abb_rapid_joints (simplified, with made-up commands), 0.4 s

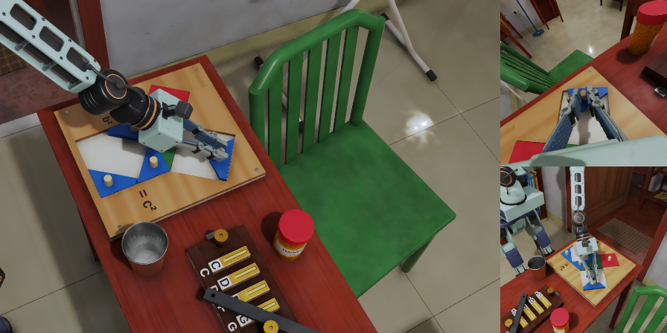R joints -43 62 -50 108 -26 -13 -98, 677 -60 46, 65 -35 -67, -47 -88 0, 14. Torso joints 375. Camera 307 -559 1057, 35 37 -86, 84 -53 11
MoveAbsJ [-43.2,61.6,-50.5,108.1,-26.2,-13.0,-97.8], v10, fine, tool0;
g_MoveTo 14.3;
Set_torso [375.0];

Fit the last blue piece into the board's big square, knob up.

MoveAbsJ [-50.8,57.9,-53.8,115.5,-25.1,-12.8,-97.7], v150, fine, tool0;
g_MoveTo 0.2;
